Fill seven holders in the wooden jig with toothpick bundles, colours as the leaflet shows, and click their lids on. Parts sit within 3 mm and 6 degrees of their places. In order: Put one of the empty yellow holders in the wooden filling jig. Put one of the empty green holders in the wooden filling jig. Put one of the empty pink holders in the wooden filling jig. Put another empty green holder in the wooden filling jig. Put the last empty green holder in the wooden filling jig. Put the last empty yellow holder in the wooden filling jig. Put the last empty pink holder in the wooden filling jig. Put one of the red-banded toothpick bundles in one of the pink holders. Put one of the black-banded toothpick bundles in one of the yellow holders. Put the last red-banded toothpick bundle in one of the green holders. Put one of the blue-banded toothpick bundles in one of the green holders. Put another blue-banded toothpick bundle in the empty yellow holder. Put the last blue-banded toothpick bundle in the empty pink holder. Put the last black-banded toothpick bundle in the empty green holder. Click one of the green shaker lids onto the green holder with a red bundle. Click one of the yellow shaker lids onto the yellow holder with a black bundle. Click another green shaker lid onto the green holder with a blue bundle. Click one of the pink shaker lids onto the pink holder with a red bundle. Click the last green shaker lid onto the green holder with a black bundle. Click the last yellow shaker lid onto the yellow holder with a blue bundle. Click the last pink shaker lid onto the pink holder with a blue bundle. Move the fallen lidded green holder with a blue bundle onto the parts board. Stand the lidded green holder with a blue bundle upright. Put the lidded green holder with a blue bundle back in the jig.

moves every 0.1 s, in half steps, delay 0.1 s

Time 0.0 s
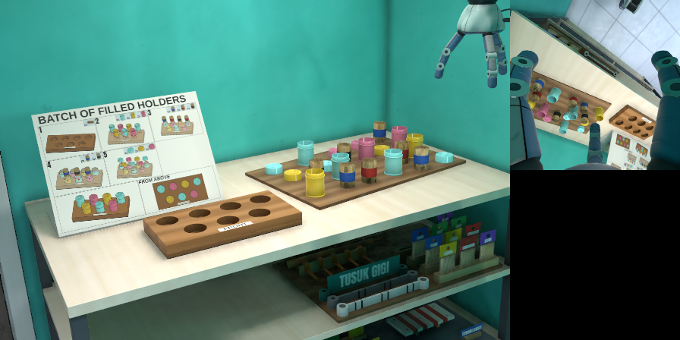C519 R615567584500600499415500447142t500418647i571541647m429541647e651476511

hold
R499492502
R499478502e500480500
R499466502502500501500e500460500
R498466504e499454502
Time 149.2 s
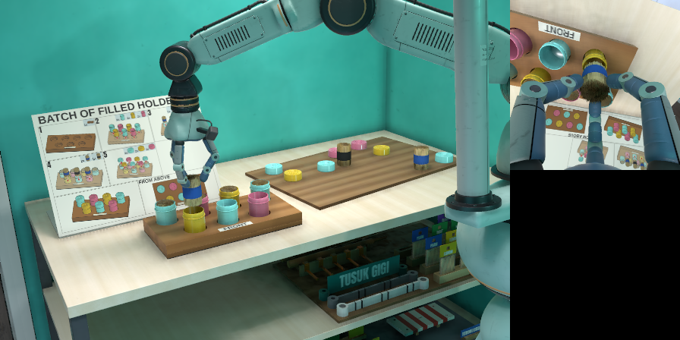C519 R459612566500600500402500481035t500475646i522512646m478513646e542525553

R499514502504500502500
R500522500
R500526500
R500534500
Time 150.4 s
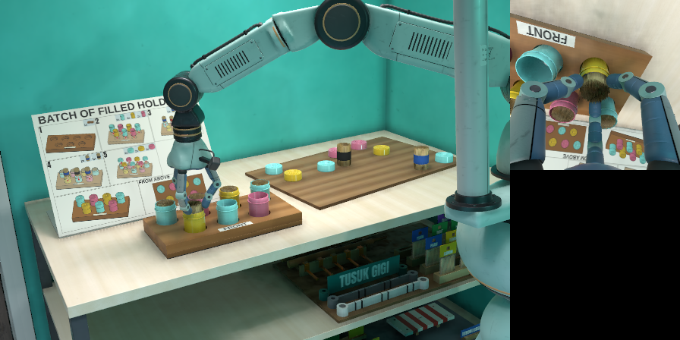C519 R458627566499600502402499481035t500475646i522512646m478513646e539532553

hold
R500498500t500506498i491495497m509495497
R502494501t500499500i499500500m501500500
R505486503t500498500i502501500m498501500
R513476509t500496500i503502500m497502500
R537476525t500490500i510506499m491505499
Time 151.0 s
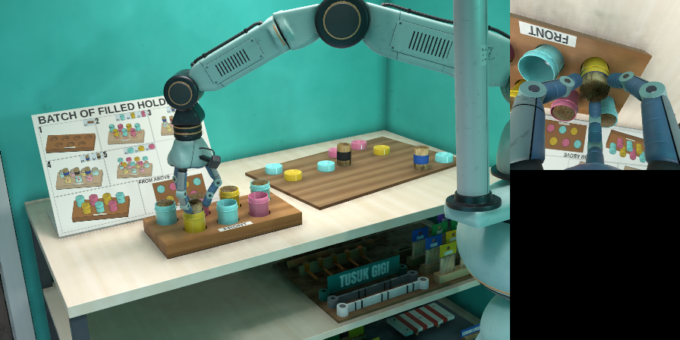C519 R459625566499600502402499481039t500472646i524513647m476514647e540529554

R563482543
R581488552m494503500
R588496556i502501500
R589500558
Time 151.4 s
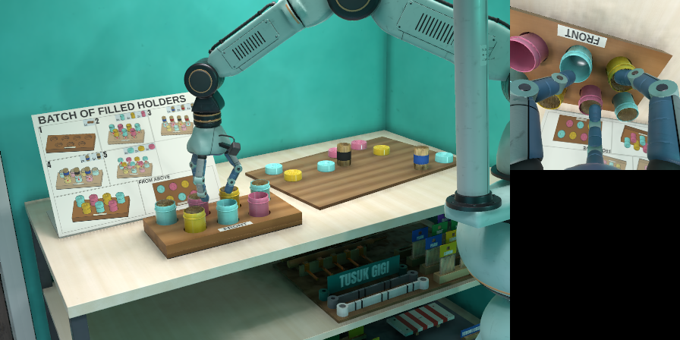C519 R474622576498600501402499481058t500463646i533519646m468518646e550513560

R587500558
R589500558
R587500558
R587500558499498497500
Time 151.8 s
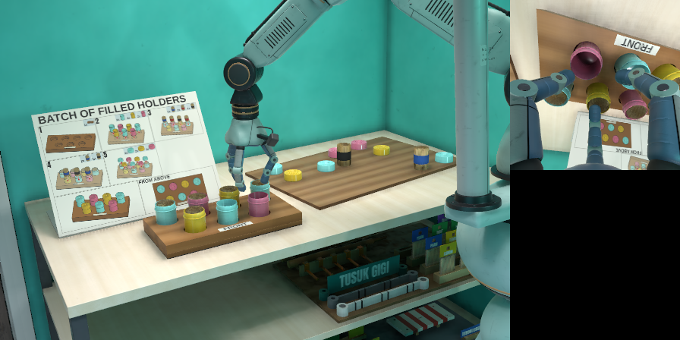C519 R493622589498600501402499481059t500463646i532519646m467519647e560504567

R589500558
R589500558
R589500558
R589500558
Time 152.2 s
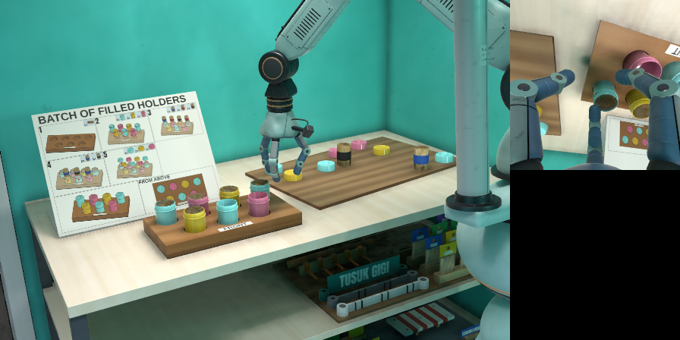C519 R513622601499600501402499480059t500463646i532519646m467519647e570497573

R591500559
R589500558
R587500558
R589500558
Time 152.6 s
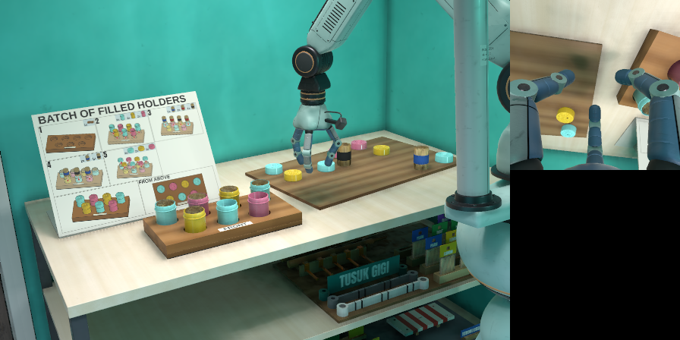C519 R533622614499600500402499480059t500463646i532519646m467519647e580493579

R589500558501498498500
R589500558
R591498559
R589500558
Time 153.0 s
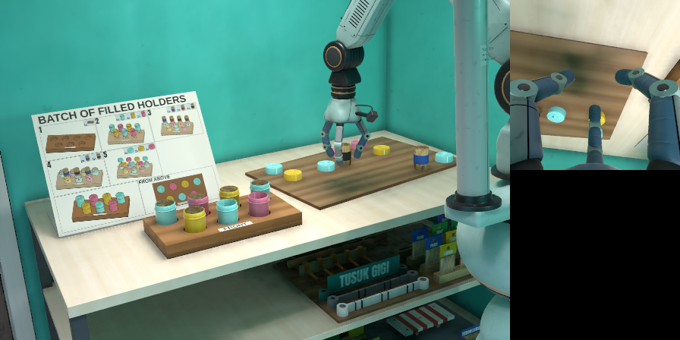C519 R552622627499600500402499479059t500463646i532519646m467519647e590492585

R589500558499500497500
R589500558
R589500558
R590500557
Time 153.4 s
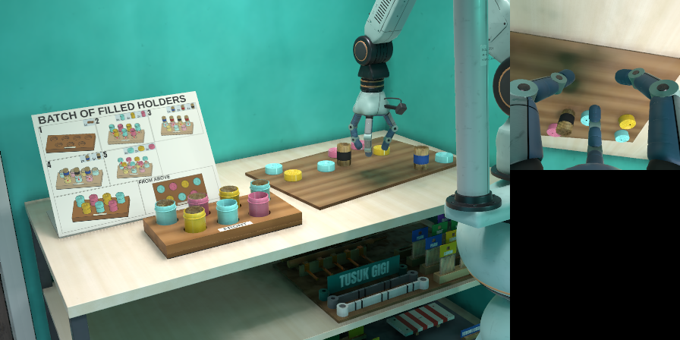C519 R572622640499600500402499479059t500463646i532519646m467519647e599492591

R588500556
R587500558
R589502558
R587508558
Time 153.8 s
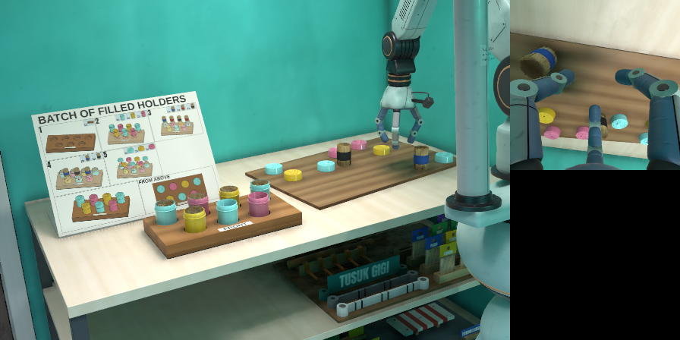C519 R592622653499600500402499479059t500463646i532519646m467519647e608495597

R579512551
R554518534
R527520518
R510514507
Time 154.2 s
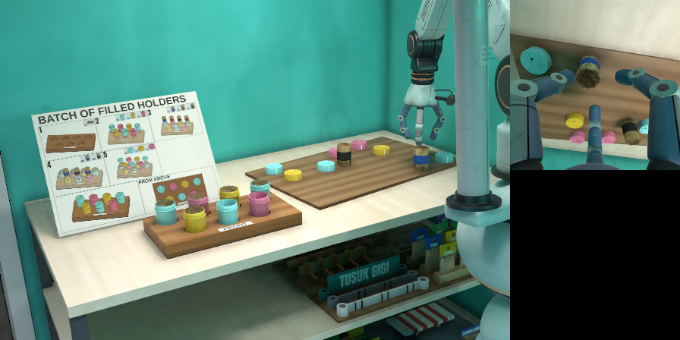C519 R606625662499600499402499479059t500463646i532518646m467519647e614499603

hold
hold
hold
R497516501t500504500i496498500m504498500
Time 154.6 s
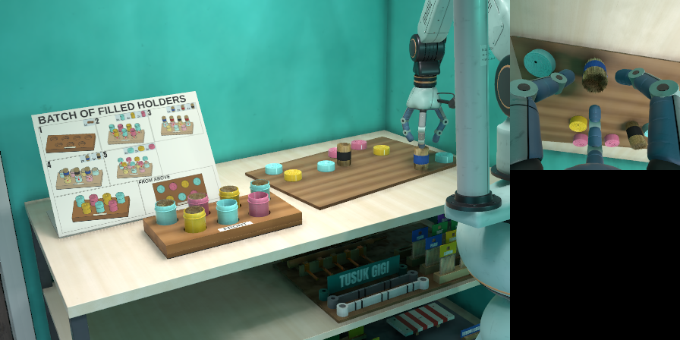C519 R607626662500600500402500479059t500463646i532519646m467519647e614500603

R496530503
R496530503t500504500i496498500m504498500
R500520500t500504500i496498500m504498500
R500510500t500504500i496498500m504498500
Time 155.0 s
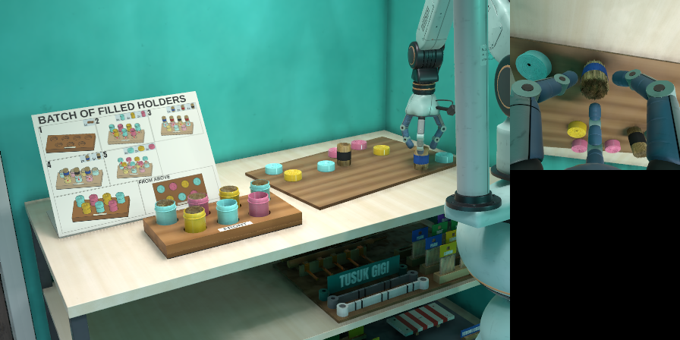C519 R606632663500600500402500479048t500468646i528516646m472516646e613503606

R500502500t500504500i496498500m504498500
Rt500504500i496498500m504498500
Rt500504500i496498500m504498500
Rt500504500i497498500m504498500
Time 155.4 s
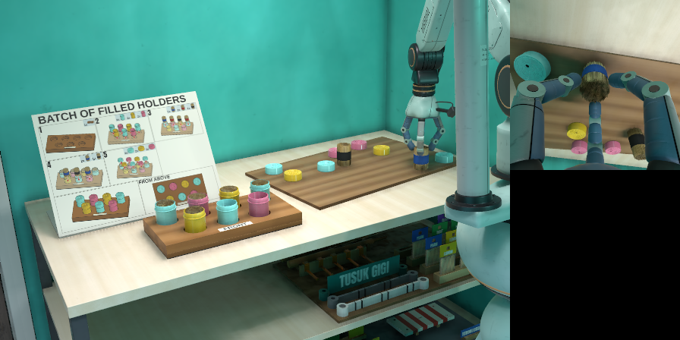C519 R606632663500600500402500479038t500473647i523514647m476514647e613503606

Rt500501500i499499500m501499500
Rt500505498i493496497m507496497
R500498500t500510496i487492494m513492494
R500484500t500513495i484491492m517490492
R498466499m516491493
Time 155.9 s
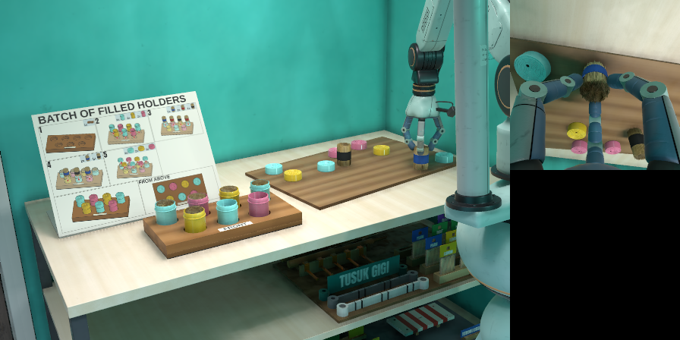C519 R606631663500600500402500479035t500474646i522513646m478513646e613502606

R490438493
R479418483i485492494
R455420469
R434438453
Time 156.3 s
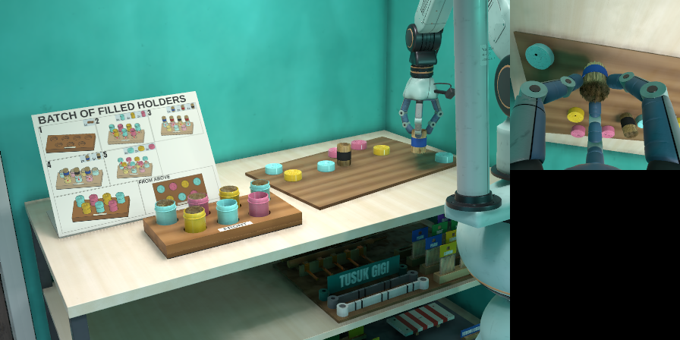C519 R601615659500600500402500479035t500474646i522513646m478513646e612493596

R419462443498498499500
R413482438
R411492437
R411496437
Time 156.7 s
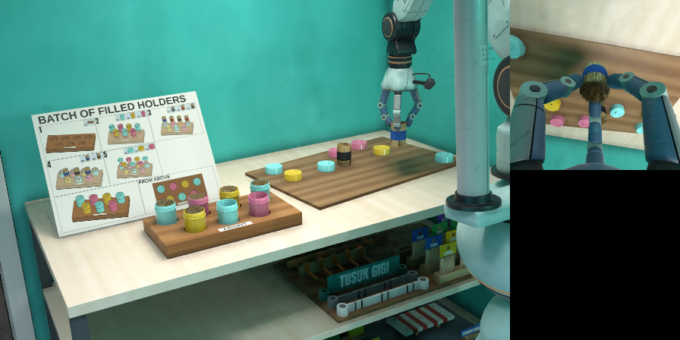C519 R582609646501600500402501478035t500474646i522513646m478513646e605487586

R411500437
R407500435
R407500435
R409500436
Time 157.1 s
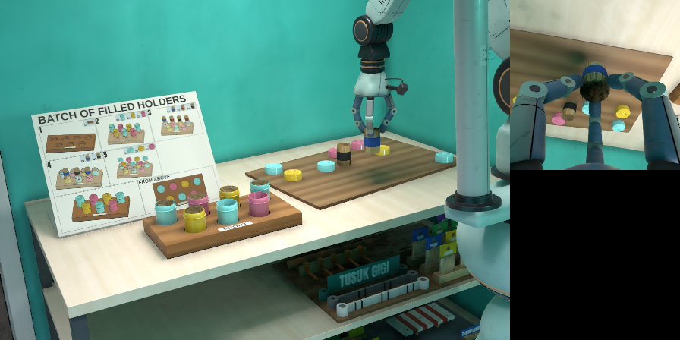C519 R563609632501600500402501478035t500474646i522513646m478513646e597485580

R409500436
R409500436
R409498436499498502500
R409498436
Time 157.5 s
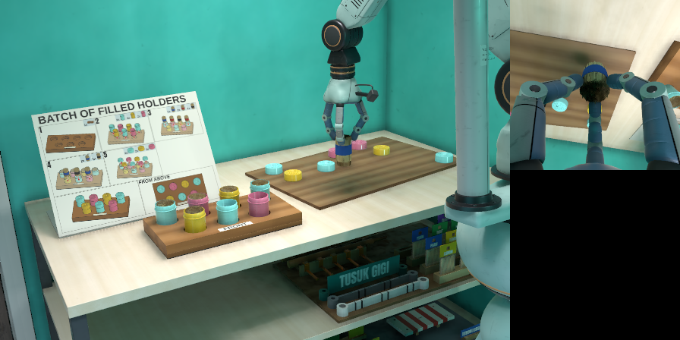C519 R543609618501600500403501477035t500474646i522513646m478513646e588486575

R411500437
R411500437
R411500437
R409500436
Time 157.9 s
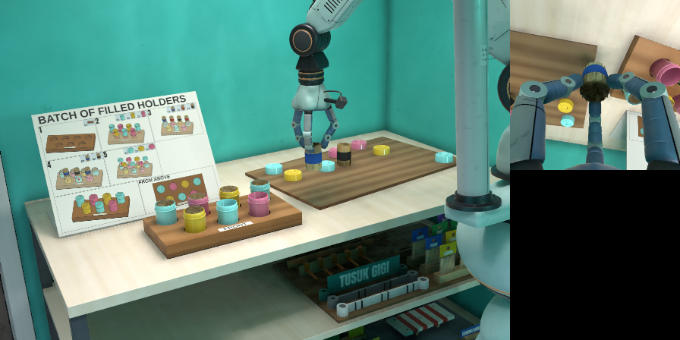C519 R523609604501600500403501477035t500474646i522513646m478513646e579489570

R409500436
R409498436
R414502439
R419506443
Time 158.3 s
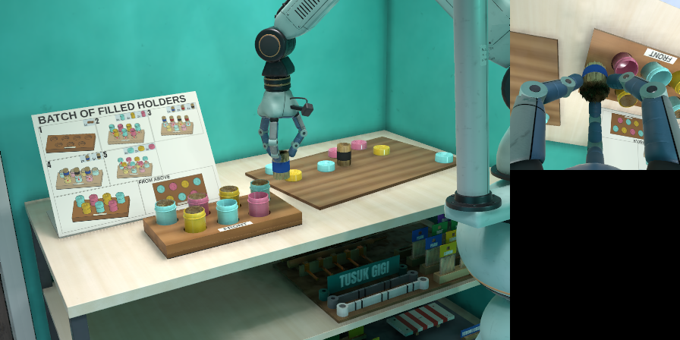C519 R503609590501600500403501477035t500474646i522513646m478513646e568495565

R442512460
R469516478
R487512491
hold
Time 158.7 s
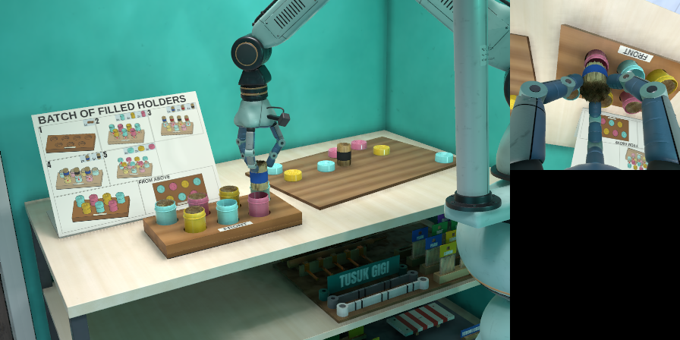C519 R494612584501600500403501477035t500474646i522513646m478513646e562499563

hold
R500498500499500502500
hold
hold
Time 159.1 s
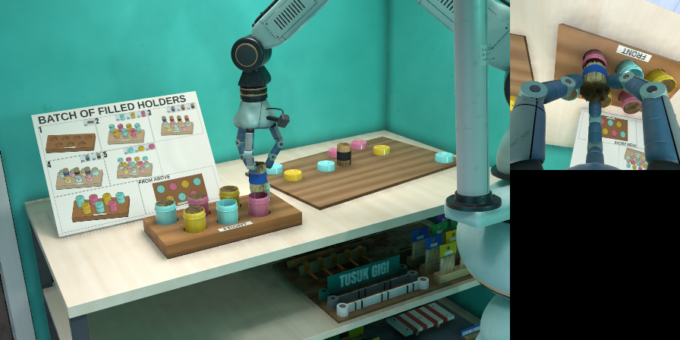C519 R494612584500600500403500477035t500474646i522513646m478513646e562499563

R499508502
R497516505503500499500
R498524504
R500530500
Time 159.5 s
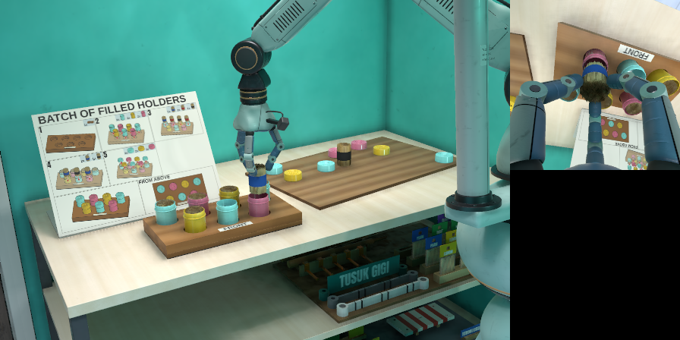C519 R494615584500600501403500477035t500474646i522513646m478513646e561501563

R500538500
R499540502
R500538500
R500534500
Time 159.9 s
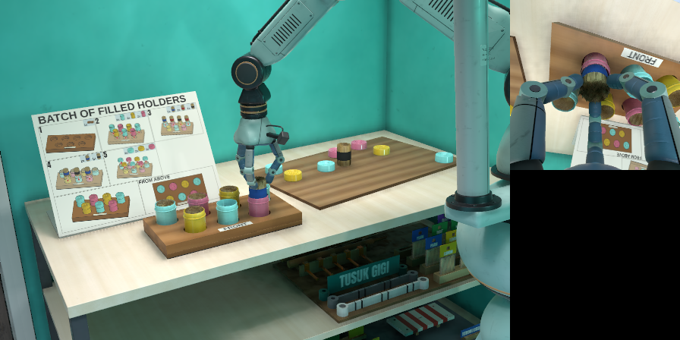C519 R494623584500600501403501477035t500474646i522513646m478513646e558505564

R500526500
R500516500
hold
hold
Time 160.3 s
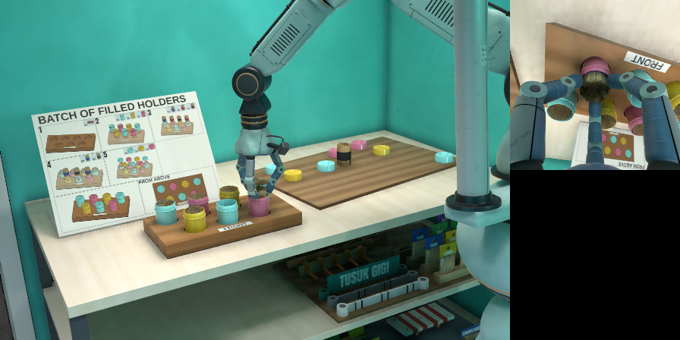C519 R494627584500600501403500477035t500474646i522513646m478513646e556507565

hold
Rt500506498i492495497m508495497
R500496500t500501500i499500500m501500500
R504484506t500498500i502501500m498501500
R510474516t500496500i503502500m497502500
R528476543t500490500i509505500m491505500
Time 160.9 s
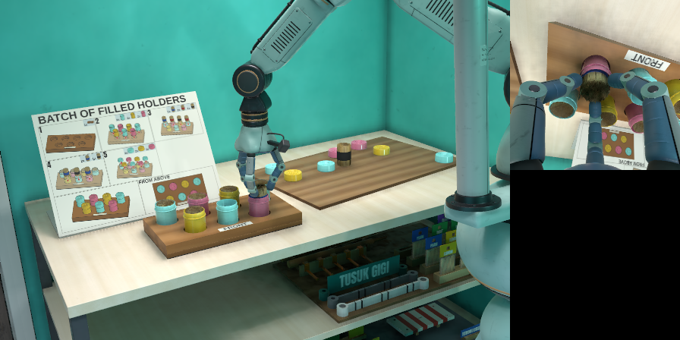C519 R495624586500600501403500477040t500472646i524514646m476514646e558505565

R545484570t500490500
R555490586t500494500
R561496593
R562500594
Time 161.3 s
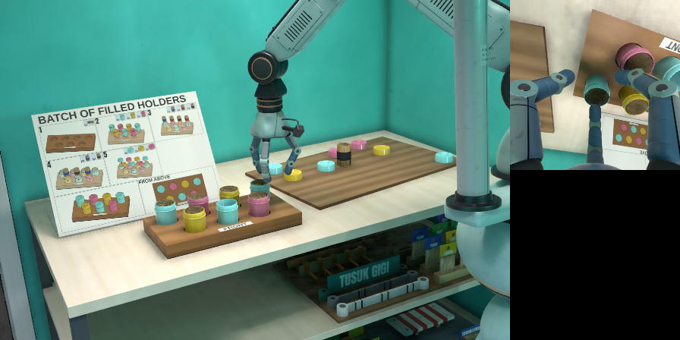C519 R506622603500600501403500477058t500463646i532519647m468519647e565502573

R561500596501498498500
R560500595
R561500596
R561500596500500500500
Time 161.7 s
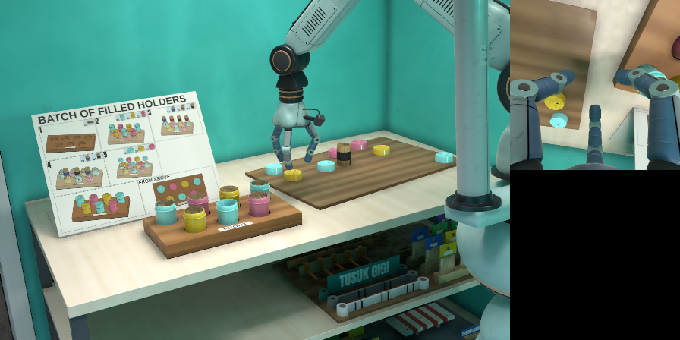C519 R520622624500600500403500476059t500463646i532519646m467519647e572503583

R560500595
R561500593
R561500593
R558500594
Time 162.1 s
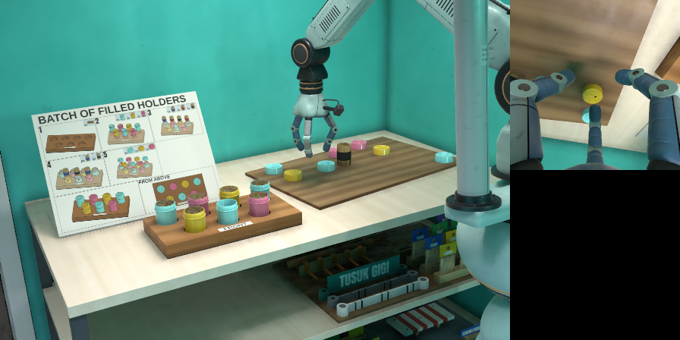C519 R533622645500600500403500476059t500463646i532519646m467519647e579506593

R560500595
R561500593
R561502593
R558506590501498498500
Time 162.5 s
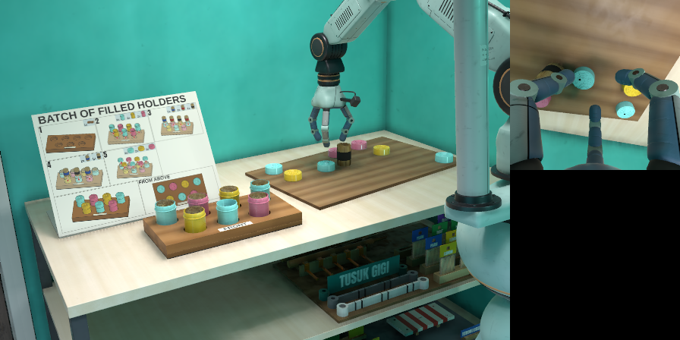C519 R546622666500600500403500476059t500463646i532519646m467519647e585513603

R554512583
R537520559
R520522532
R507514513
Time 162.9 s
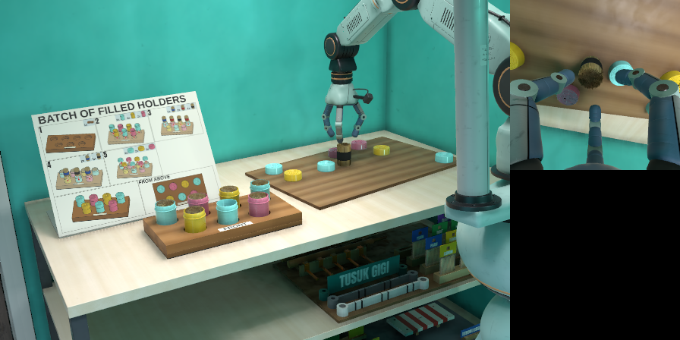C519 R554625679500600499403500475059t500463646i532519646m467519647e589522610

hold
hold
hold
R501516498t500505500i496497500m505497500
R501532494
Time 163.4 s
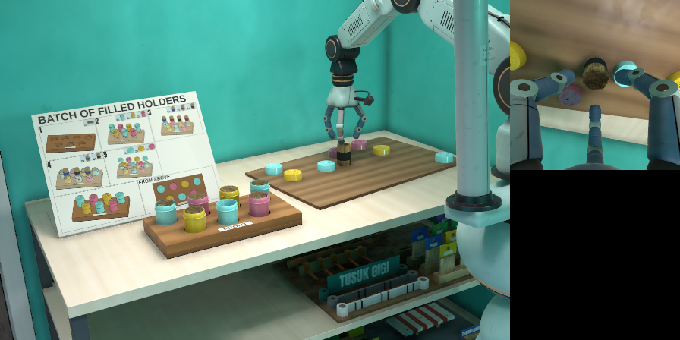C519 R555626679500600500403500475059t500463646i532519646m468519647e589523611

R500532496t500505500i496498500
R500520500t500505500i496498500m505497500
R500510500t500505500i496498500
Rt500505500i496498500m505497500
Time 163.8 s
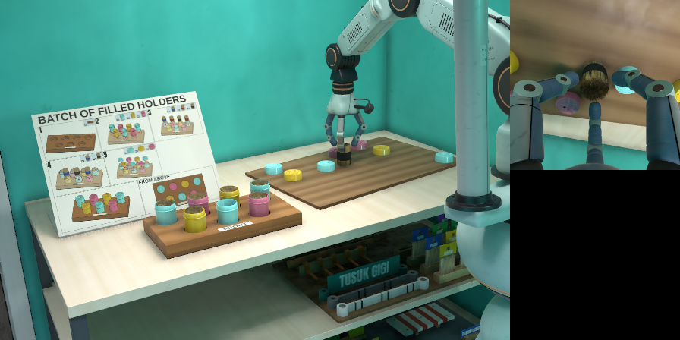C519 R555632679500600500403500475045t500470646i527516646m474515647e588525612

Rt500505500i496498500m505497500
Rt500505500i496498500m505497500
Rt500501500i499499500m501499500
Rt500505498i493496498m507496497
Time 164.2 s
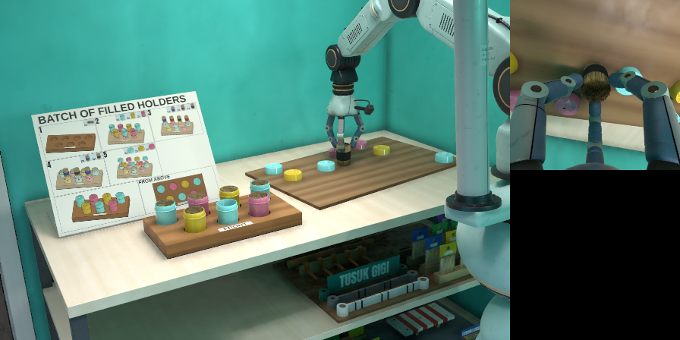C519 R555632679500600500403500475038t500474647i524514647m477513648e588525612

Rt500510495i487492494m514492493
R500498500t500513494i483490492m517490491
R500486500
R501468498t500508497i489494495m511493495
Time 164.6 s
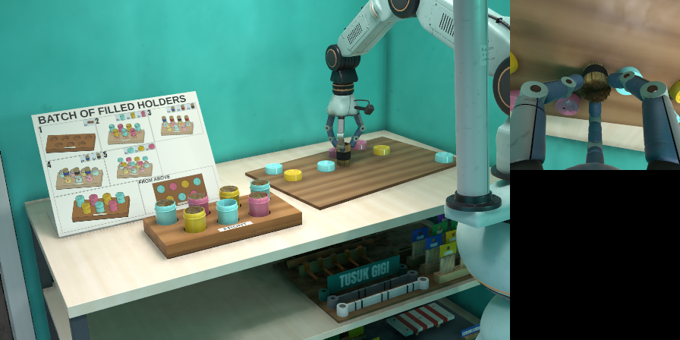C519 R555631679500600500403500475035t500475646i523513646m478513646e588524611

R495440493
R486418484
R471420461
R456436440t500509497i488494495m512493495
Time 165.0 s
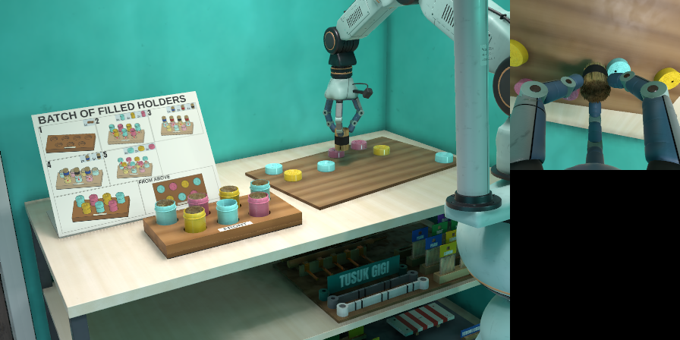C519 R551616674500600500403500475035t500475646i523513646m478513646e588514606

R445456427t500508497m511494495
R439476420t500510497i487494495m513493495
R435490416t500508497i489495496m511494496
R437496417t500509497i488494495m512493495
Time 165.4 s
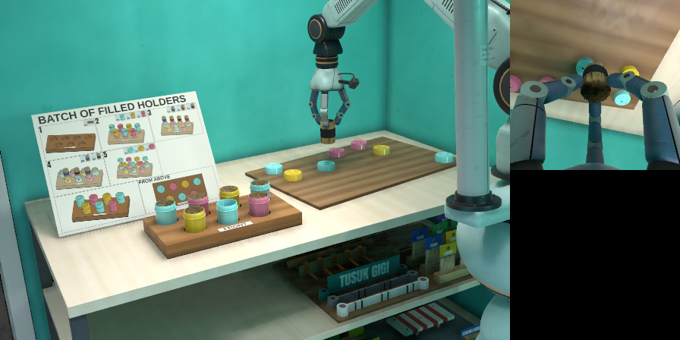C519 R539610657501600501403501475035t500475646i523513646m478513646e583505595

R435498416
R436498414
R436498414t500508497i489494496m511494495
R435500416
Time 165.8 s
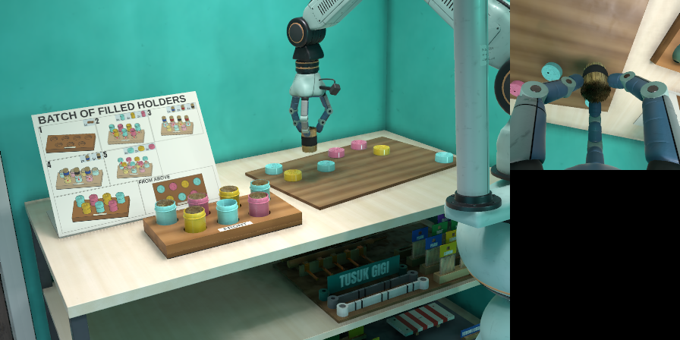C519 R525609638501600501403501475036t500475646i523513646m478513646e577501586

R435500416
R436498414499498502500
R436498414
R436498414
